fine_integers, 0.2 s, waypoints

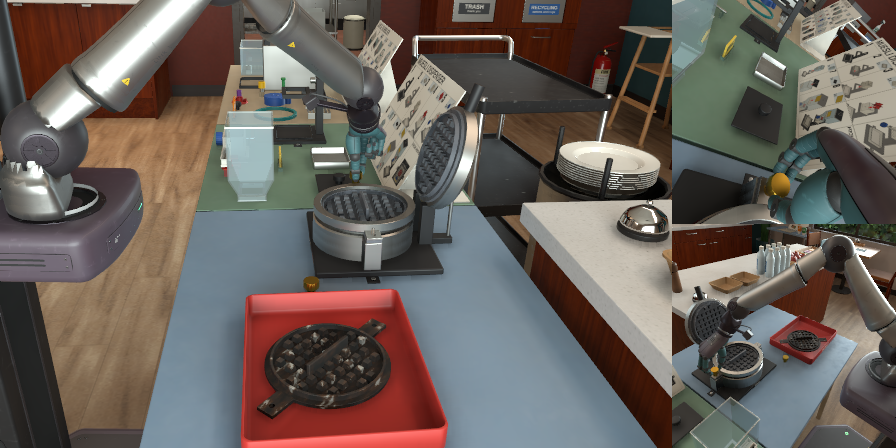R 537 360 110, -1 0 -100, 16 99 0, 20, tips 15 30 124, 24 66 125, 6 65 125, -10 41 57, -22 41 52. Base. Camera 468 -865 581, 2 90 -44, 100 -1 2
53691,35991,11021,-2512,-31230,43,2029,1455,2995,12374,2362,6599,12470,631,6450,12490,-976,4137,5657,-2176,4088,5166,0,0,0

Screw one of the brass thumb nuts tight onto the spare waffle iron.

53687,36093,11025,-8578,-30214,40,503,1707,4771,11785,2269,6005,12283,624,5645,12193,-976,4337,5556,-2176,4188,5066,7,2,1
